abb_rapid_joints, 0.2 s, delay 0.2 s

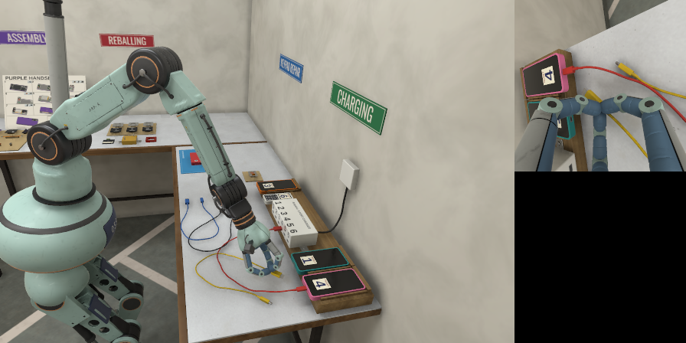R joints 27 42 104 49 -10 147, 526 -326 54, 41 -40 -82, -59 56 -58, 1, tips 0 -7 131, 8 4 132, -9 4 132. Torso joints 285. Base. Camera 303 -957 708, 22 86 -46, 97 -23 5
MoveAbsJ [26.6,42.2,104.0,49.2,-9.8,147.4], vmax, fine, tool0;
g_MoveTo 1.3;
Set_thumb [0.0,-6.9,131.1];
Set_index [8.2,4.1,132.4];
Set_middle [-8.9,4.4,132.1];
Set_torso [284.6];
Set_base [0.0,0.0,0.0];

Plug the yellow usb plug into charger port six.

MoveAbsJ [26.4,35.4,107.3,54.7,1.1,136.8], vmax, fine, tool0;
g_MoveTo 0.0;
Set_thumb [0.0,-5.8,130.6];
Set_index [4.0,2.5,129.0];
Set_middle [-4.5,2.9,128.9];
Set_base [0.2,0.0,0.0];
